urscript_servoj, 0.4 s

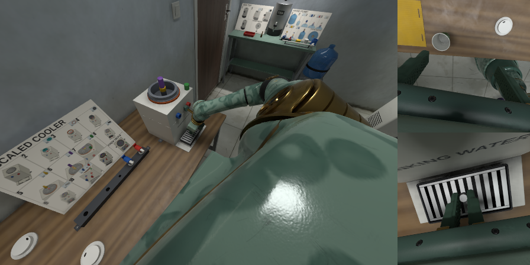R joints 27 67 -58 97 67 -53 40, 408 -408 49, 30 5 -95, 15 -99 0, 13. L joints 40 100 -33 130 130 -104 67, 301 415 347, 1 0 -100, 0 -100 0, 110. Torso joints 403. Base. Camera 90 -59 671, 36 -47 -80, -79 -61 0
servoj([0.4720, 1.1661, -1.0139, 1.6876, 1.1703, -0.9333, 0.7048]) # right
rq_move(226) # right
servoj([0.6902, 1.7450, -0.5814, 2.2658, 2.2743, -1.8179, 1.1627]) # left
rq_move(0) # left
set_torso([0.403])
set_base([0.000, 0.000, 0.0000])

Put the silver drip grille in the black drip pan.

servoj([0.4729, 1.1651, -1.0141, 1.6831, 1.1733, -0.9319, 0.6999]) # right
rq_move(184) # right
servoj([0.6898, 1.7443, -0.5804, 2.2659, 2.2746, -1.8191, 1.1640]) # left
set_base([0.000, 0.000, -0.0002])
